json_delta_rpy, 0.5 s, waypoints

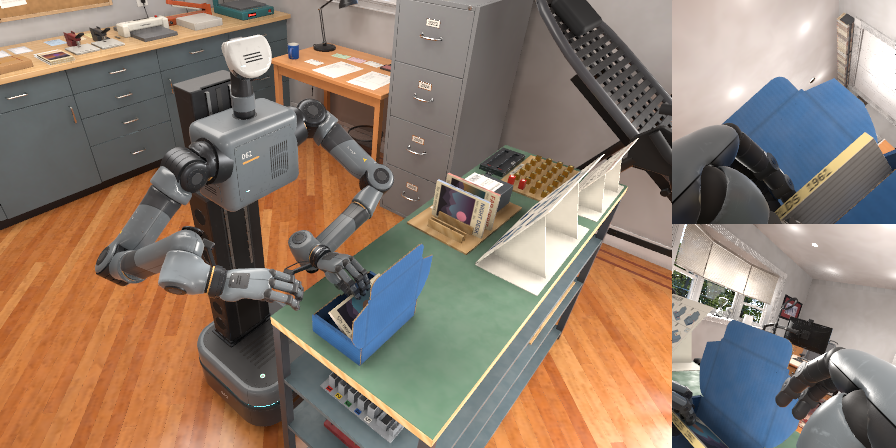R 508 -293 1055, 25 57 -78, 79 35 50, 62, tips 17 7 123, 27 86 125, 6 86 124, -16 86 121. L 554 -93 942, 84 -1 -54, -54 10 -84, 7, tips 17 -33 124, 24 -58 125, 6 -57 125, -13 -55 121. Base. Camera 1074 -771 1786, -53 61 -59, 75 67 1

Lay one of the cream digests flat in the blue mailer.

{"right": {"position": {"x": -0.1, "y": 0.2, "z": 0.1}, "thumb": {"thumb_x": 0.1, "thumb_y": -0.1, "thumb_z": 0.0}, "index": {"index_x": -0.2, "index_y": -0.5, "index_z": -0.1}, "middle": {"middle_x": 0.0, "middle_y": -0.7, "middle_z": 0.7}, "ring": {"ring_x": 0.0, "ring_y": -0.2, "ring_z": 0.0}}, "left": {"position": {"x": -4.8, "y": 0.0, "z": -8.0}, "rotation": {"roll": -3.1, "pitch": 16.0, "yaw": 3.2}, "grip": 0.32, "thumb": {"thumb_x": 0.0, "thumb_y": 12.5, "thumb_z": -0.4}, "index": {"index_x": 1.1, "index_y": -9.8, "index_z": -0.1}, "middle": {"middle_x": 0.0, "middle_y": -12.2, "middle_z": -0.1}, "ring": {"ring_x": -1.3, "ring_y": -12.6, "ring_z": 0.0}}, "base": {"forward": 0.2, "left": 0.0, "turn_left": 0.0}}
